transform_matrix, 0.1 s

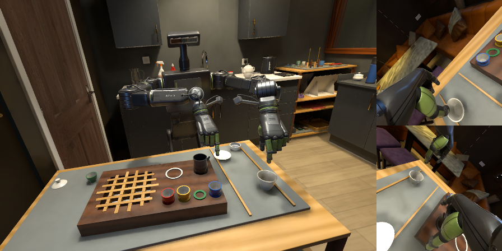R 533 0 144, 0 0 -100, 99 14 0, 70, tips 15 -11 123, 15 104 124, 7 44 74, -10 40 66, -21 40 59. L 696 145 180, -1 0 -100, -96 26 1, 38, tips 15 -10 124, 15 -83 126, 6 -43 74, -10 -40 66, -21 -39 60. Base. Camera 1191 -202 536, -91 15 -39, 20 98 -7
right matrix: -0.137 0.990 -0.004 0.533 0.990 0.137 0.004 0.000 0.005 -0.004 -1.000 0.144; gripper: 0.070; thumb: 0.015 -0.011 0.123; index: 0.015 0.104 0.124; middle: 0.007 0.044 0.074; ring: -0.010 0.040 0.066; little: -0.021 0.040 0.059
left matrix: -0.264 -0.964 -0.013 0.696 -0.964 0.264 0.003 0.145 0.001 0.013 -1.000 0.180; gripper: 0.038; thumb: 0.015 -0.010 0.124; index: 0.015 -0.083 0.126; middle: 0.006 -0.043 0.074; ring: -0.010 -0.040 0.066; little: -0.021 -0.039 0.060
base: 0.000 0.000 0.000

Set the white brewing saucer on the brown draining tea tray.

right matrix: -0.185 0.983 -0.005 0.497 0.983 0.185 0.003 0.034 0.004 -0.004 -1.000 0.124; thumb: 0.015 -0.012 0.123
left matrix: -0.264 -0.964 -0.013 0.696 -0.964 0.264 0.003 0.145 0.001 0.013 -1.000 0.179; gripper: 0.039; index: 0.015 -0.084 0.126; middle: 0.006 -0.044 0.074; little: -0.021 -0.039 0.059
